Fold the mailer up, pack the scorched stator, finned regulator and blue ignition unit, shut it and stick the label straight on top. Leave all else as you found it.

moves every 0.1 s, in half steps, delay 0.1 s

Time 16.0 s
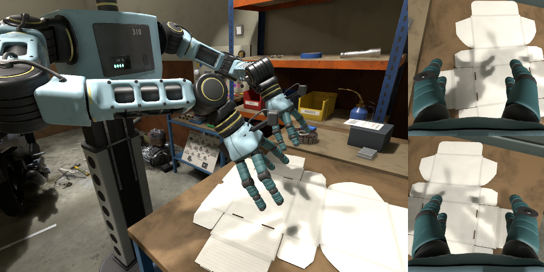C523 R530571344559579481460507408112t519434631i519566631m481566631r481434631e425518333 L561571395542582461440492420112t519566631i519434631m481434631r481566631e525529492

hold
R501504498 L502504501
R516528482 L521528494
R533556466 L544556486
R545580455 L560578480
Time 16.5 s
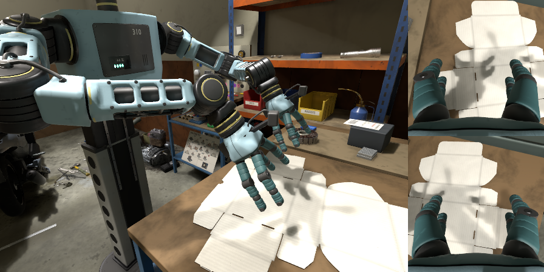C523 R531572344559579481460507408112t519434631i519566631m481566631r481434631e425519334 L562572395542582461440493420112t519566631i519434631m481434631r481566631e525530492

R545592455 L560590480
R531600465 L543600488
R514600481 L523602494
R502574492 L508586500
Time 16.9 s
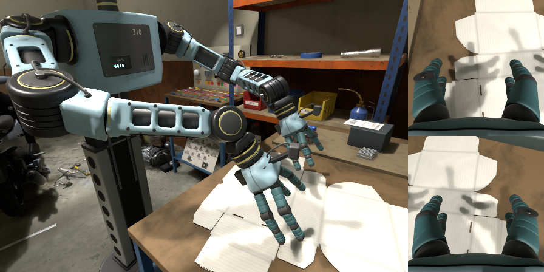C523 R538586336558579481460507408112t519434631i519566631m481566631r481434631e432524340 L572587391541582461440492420112t519566631i519434631m481434631r481566631e523533485

R496542499 L499562502
R496526499 L498534501
R498526501
R498520501
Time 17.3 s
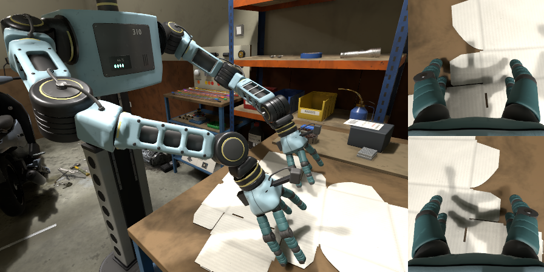C523 R539596335558579481460507408112t519434631i519566631m481566631r481434631e434528344 L573599391542582461440492420112t519566631i519434631m481434631r481566631e520536481

R499512502
hold
R498502501
hold
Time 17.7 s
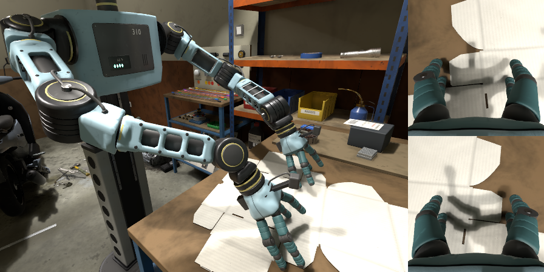C523 R539599335559579480460507408112t519434631i519566631m481566631r481434631e435529346 L573599391542582461440493420112t519566631i519434631m481433631r481566631e520536481

hold
R494500513 L486502498m500501501
R488500526 L474500496
R478500533502498501500 L468500503499500502500m500502501
